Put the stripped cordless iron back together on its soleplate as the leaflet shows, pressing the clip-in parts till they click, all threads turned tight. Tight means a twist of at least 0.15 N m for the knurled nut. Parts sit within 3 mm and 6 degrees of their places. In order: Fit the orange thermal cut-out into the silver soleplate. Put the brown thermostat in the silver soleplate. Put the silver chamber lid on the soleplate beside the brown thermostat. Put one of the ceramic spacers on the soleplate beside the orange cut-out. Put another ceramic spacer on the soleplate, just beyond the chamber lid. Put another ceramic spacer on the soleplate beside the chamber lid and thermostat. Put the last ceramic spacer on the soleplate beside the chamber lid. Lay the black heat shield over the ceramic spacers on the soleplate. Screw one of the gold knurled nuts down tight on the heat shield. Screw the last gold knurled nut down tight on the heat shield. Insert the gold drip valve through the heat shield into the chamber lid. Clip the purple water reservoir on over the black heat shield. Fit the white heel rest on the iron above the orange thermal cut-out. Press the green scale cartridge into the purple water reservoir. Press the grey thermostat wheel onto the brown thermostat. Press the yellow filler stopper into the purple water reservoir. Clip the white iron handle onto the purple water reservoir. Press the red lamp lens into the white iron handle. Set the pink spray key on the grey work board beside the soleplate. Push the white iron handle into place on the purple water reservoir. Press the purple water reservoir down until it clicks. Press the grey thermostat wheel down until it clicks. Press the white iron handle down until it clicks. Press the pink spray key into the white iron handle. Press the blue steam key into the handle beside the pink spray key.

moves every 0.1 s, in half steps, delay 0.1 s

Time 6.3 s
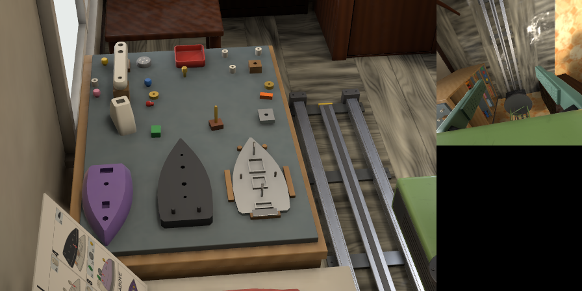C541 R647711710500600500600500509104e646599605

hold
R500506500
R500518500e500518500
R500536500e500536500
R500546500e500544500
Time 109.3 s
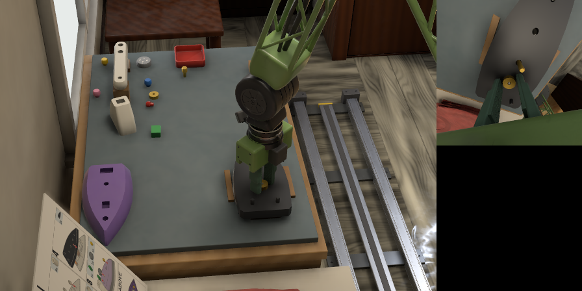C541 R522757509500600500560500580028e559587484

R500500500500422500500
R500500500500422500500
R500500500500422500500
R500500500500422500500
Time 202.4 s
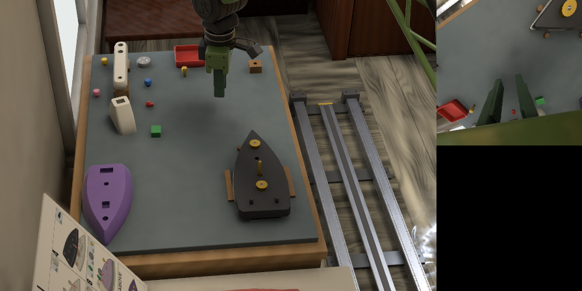C541 R499747580500600500494500400024e557607517

R452504592502468499500
R451504590501466502500
R451506590501466502500
R451514590501470502500
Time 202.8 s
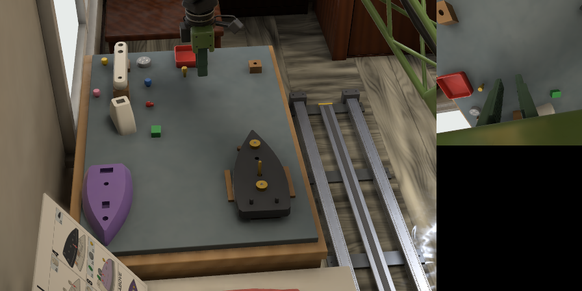C541 R488748601501600500520500402024e551620528

R452522588500474500500
R463526572502480499500
R476532545503490501500
R487526521
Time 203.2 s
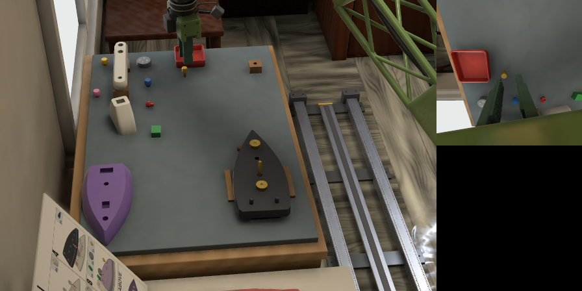C541 R480753616501600500534500406024e545635538

R494518507
R500510500
R502504499
hold
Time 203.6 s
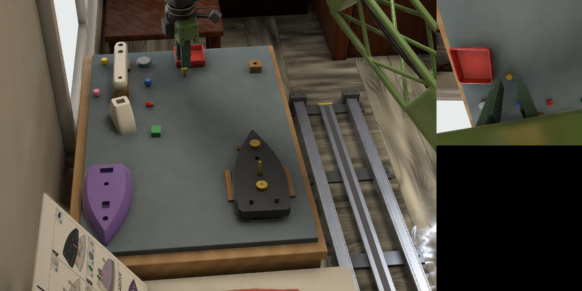C541 R480756617500600501534500406024e545637539

hold
hold
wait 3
R500514500498500501500
R500526500
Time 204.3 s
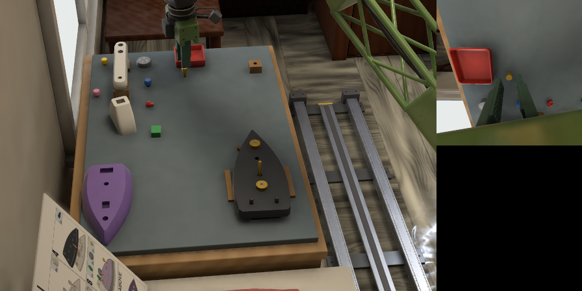C541 R480757617500600500534500406024e545638540

R501528502
R500520500
R500512500
hold
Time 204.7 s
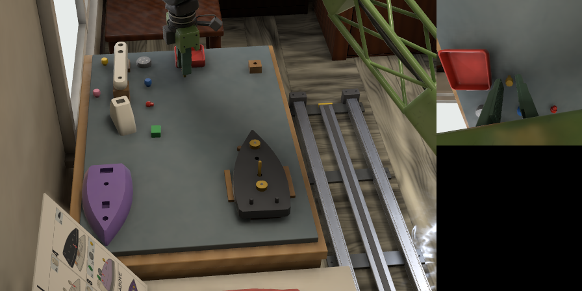C541 R480762617500600500534500406024e544640541

hold
R500500500500500500483
hold
hold
hold
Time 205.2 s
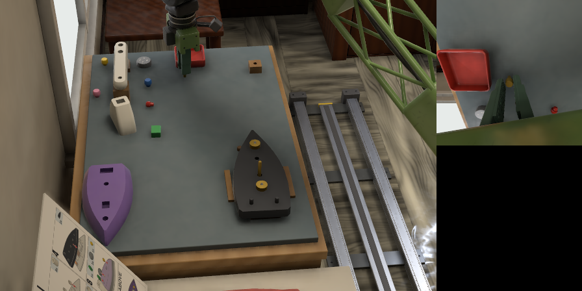C541 R480762617500600500534500406013e544640541

hold
hold
hold
hold
R503472497
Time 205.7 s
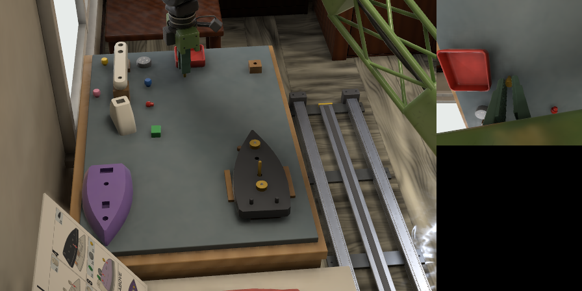C541 R480762617500600500534500406012e544640541

R507446486500496500500
R519432462500490500500
R528438438500484500500
R538448421500478500500
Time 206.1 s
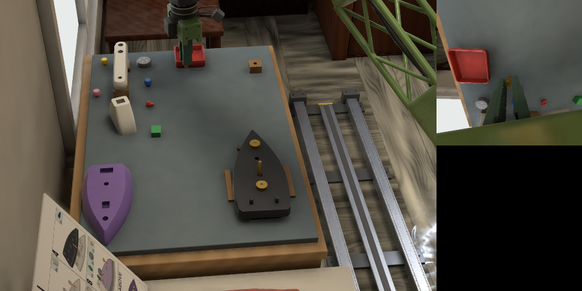C541 R482751611500600500539500408012e548627533

R544464410499476498500
R545478407497474499500
R545484407497474499500
R547490406500474500500
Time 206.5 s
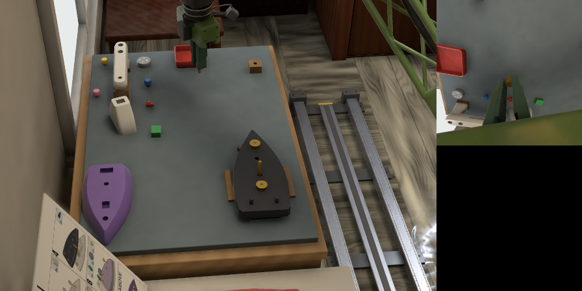C541 R492743591500600500556500417012e555610520

R544496405500474500500
R546498404497474499500
R547500406497474499500
R547500406499474498500
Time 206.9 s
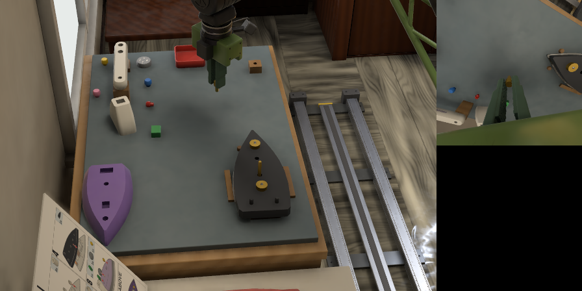C541 R502743570500600500571500430012e561598508

R544502405499474498500
R544506405500474500500
R545508407498474501500
R543514408497478499500
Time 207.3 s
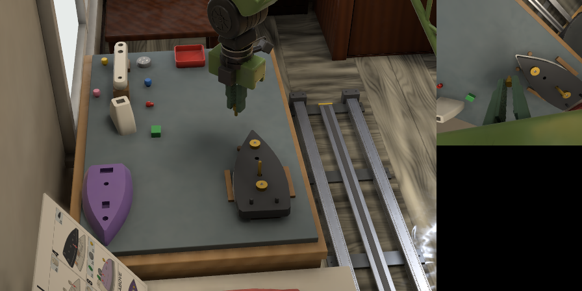C541 R512744549500600500584501446012e566590497

R540522416499482498500
R530526437500490500500
R517526464500496500500
R509524485
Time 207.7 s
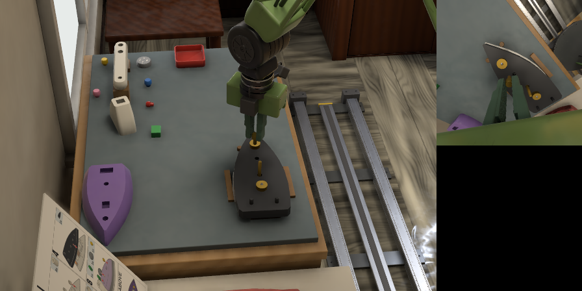C541 R520748533500600500590500456012e566587492

R501516497
R500506500
hold
hold
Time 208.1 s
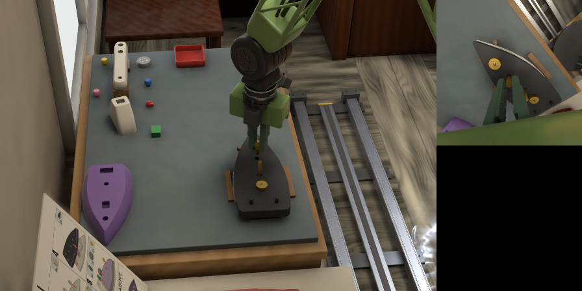C541 R520751532500600500590500456012e565588493

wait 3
R500502500
R499508498
R497512499
R497512499498500501500
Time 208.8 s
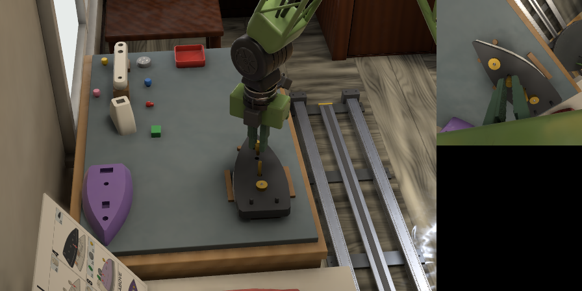C541 R520752532500600500590500456012e564589494

R498510501
R500510500
R500510500
R500512500
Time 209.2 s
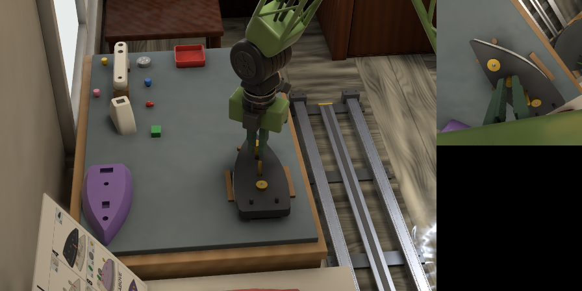C541 R520755532500600499590500456012e562590495

R500512500
R500514500
R500514500
R500512500
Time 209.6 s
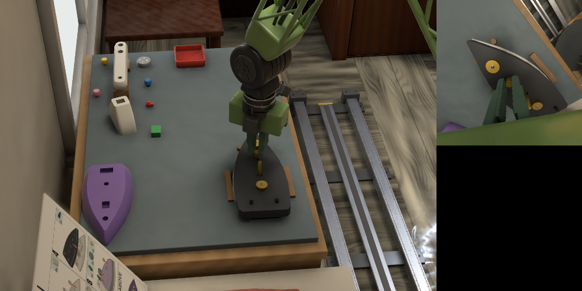C541 R520757532500600499590500456012e561592496

hold
R500504500
hold
hold
R500502500500500500510
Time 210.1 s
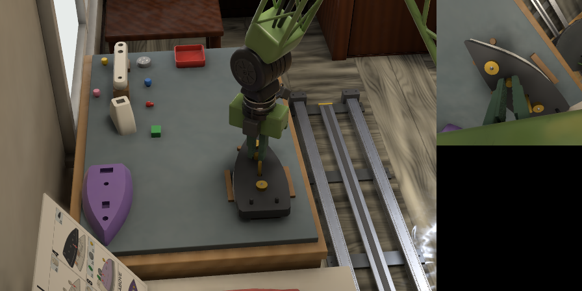C541 R520758532500600499590500456012e561592496

hold
hold
hold
R498488501500498500500
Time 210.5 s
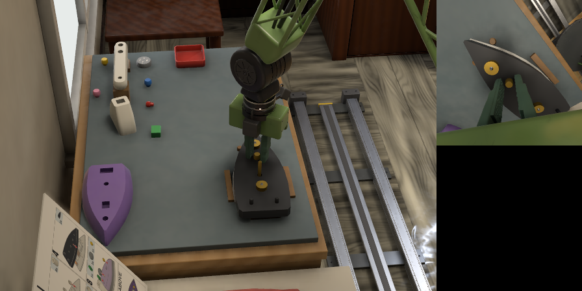C541 R520758532500600499590500456022e560592497

R496462500500492500500
R490446496500478500500
R480450493500460500500
R471466493500448500500
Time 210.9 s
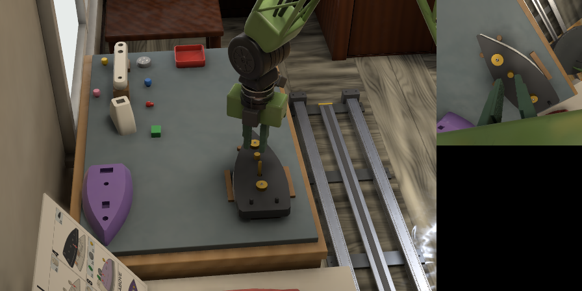C541 R517749531500600499596500472022e564588491

R468476492500442500500
R470482491500442500500
R471486493500442500500
R470488491500442500540
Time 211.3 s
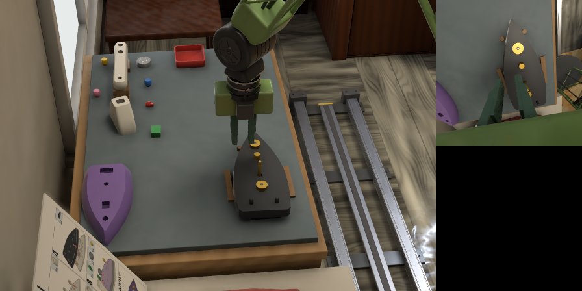C541 R511744529500600500599500517022e563587488

R468490492500442500540
R466494493500442500540
R467494490499442503540
R467494490499442503540
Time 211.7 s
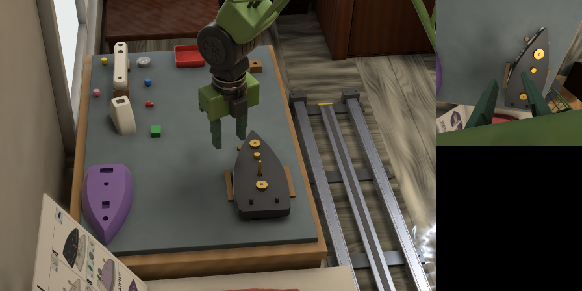C541 R503742527500600499581500558059e560587486

R468496492500442500540
R466498493500442500530
R466498491500444500500
R467498490500444500500
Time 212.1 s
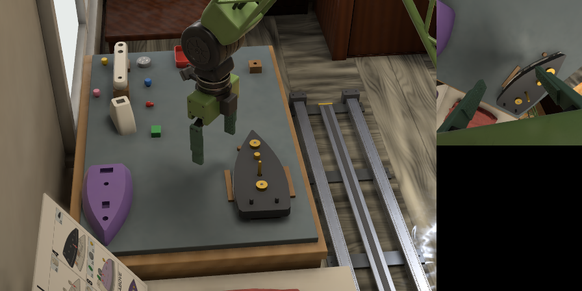C541 R496741525500600499548500588104e557589484

R466500491500442500500
R466500493501442502500
R467500490501442502500
R467500490500442500500
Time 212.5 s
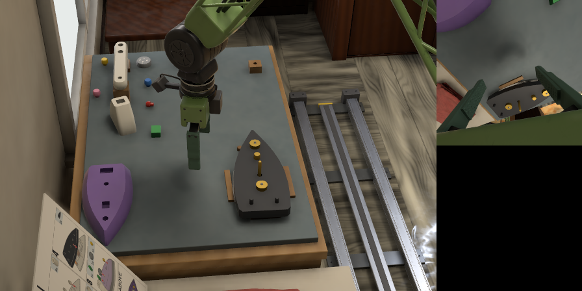C541 R489741523500600500505500600104e553591483

R468500492500442500500
R468502492498442501500
R466500491498444501500
R466502491501444502500
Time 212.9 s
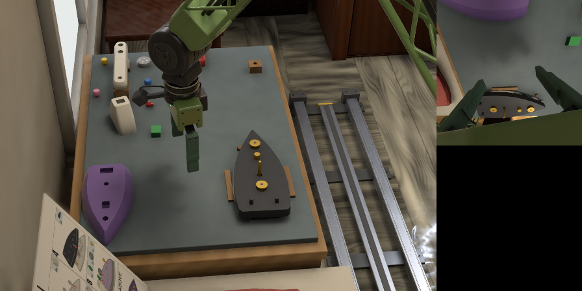C541 R481741521500600499461501592104e548593482

R467502490501442502500
R468502492500442500500
R466504493500442500500
R466504491501442502500
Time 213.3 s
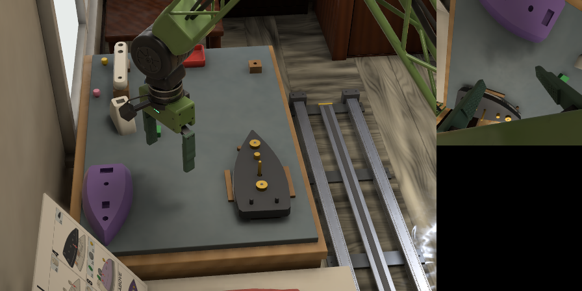C541 R474742519500600499424501566104e544596481

R467504490501442502500
R466506491500442500500
R461508490500444500500
R462514488500452500500
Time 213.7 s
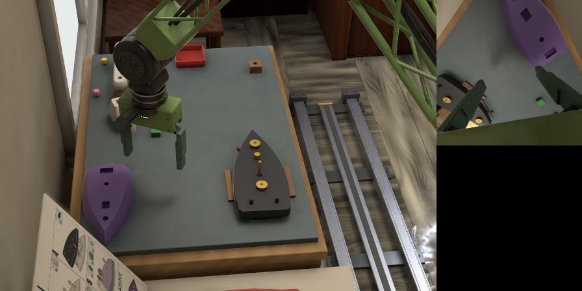C541 R466743517500600500404500526104e539599479

R465524489500464500500
R473526494500480500500
R486512497501492502500
hold
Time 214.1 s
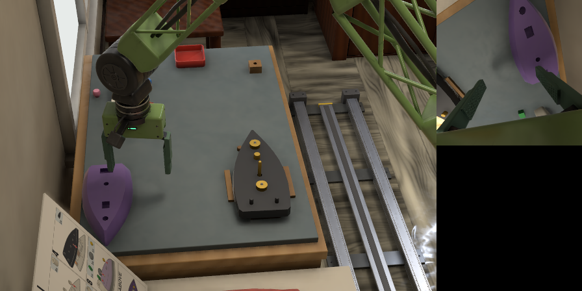C541 R460748516500600500400500508104e534603479

hold
R500502500
hold
B500499501
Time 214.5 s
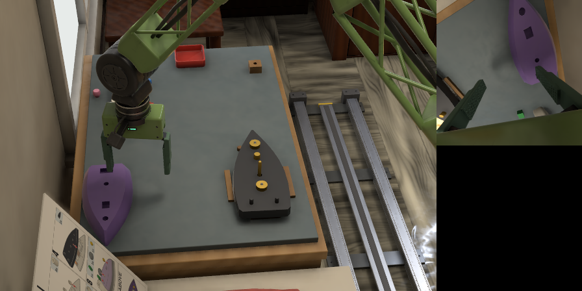C541 R460747515500600500400500508104e534603479

B506495510
B517486526
B526476542
B530472550
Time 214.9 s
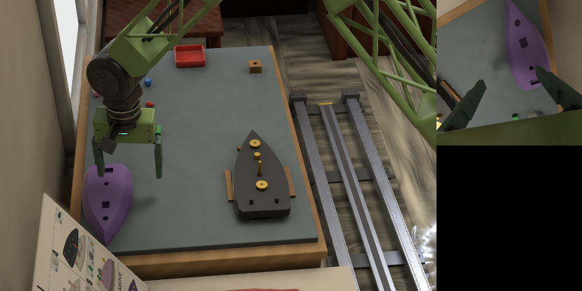C541 R453747510500600500400500501104e529603479

B527473547
B518480533
B507491514
hold
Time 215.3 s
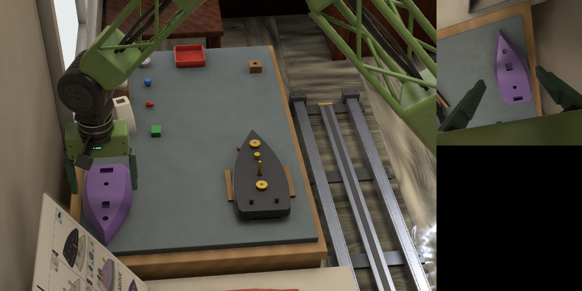C541 R444748502500600500400500491104e523603479

hold
hold
hold
hold
hold
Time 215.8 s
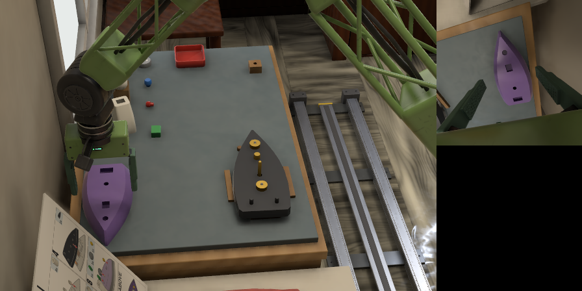C541 R444747501500600500400500491104e523603479

R499514498
R499528498
R499526498
R500514500
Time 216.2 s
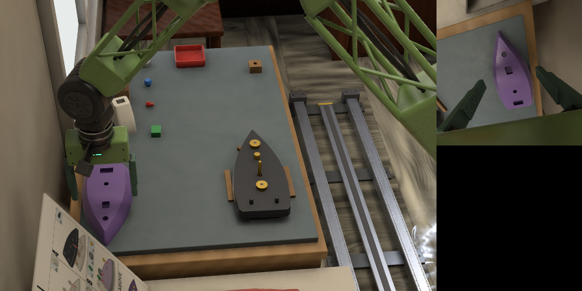C541 R444752501500600500400500491104e521605479

hold
hold
hold
R500500500
hold
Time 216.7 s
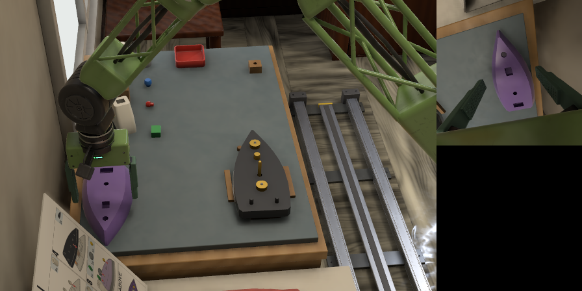C541 R444753501500600500400500491104e521605479

hold
R499514498
R499526498
R499536498
R500536500500498500500
